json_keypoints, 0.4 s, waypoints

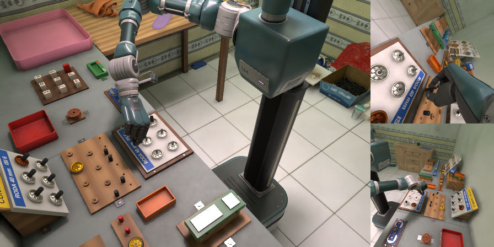R 494 -66 83, 36 9 -93, -9 99 7, 1, tips 15 35 124, 16 58 126, 7 44 66, -10 41 59, -21 41 53. Base. Camera 680 524 765, -37 -59 -71, -84 54 0
{"arm": {"points": [451.0, -77.6, 194.8, 494.7, -77.0, 82.5, 492.9, -55.8, 83.9], "thumb": [15.2, 34.6, 124.2], "index": [16.1, 57.6, 125.6], "middle": [6.8, 44.2, 65.8], "ring": [-9.8, 41.2, 59.0], "little": [-21.5, 40.7, 53.3]}, "base": [0.0, 0.0, 0.000]}

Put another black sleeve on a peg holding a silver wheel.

{"arm": {"points": [363.6, -102.3, 192.1, 406.6, -101.3, 79.6, 404.7, -81.4, 80.8], "thumb": [16.3, 47.2, 120.3], "index": [17.8, 44.7, 120.9], "middle": [6.8, 45.2, 63.8], "ring": [-10.7, 42.9, 56.1], "little": [-21.5, 41.7, 51.2]}, "base": [0.0, -0.1, 0.000]}
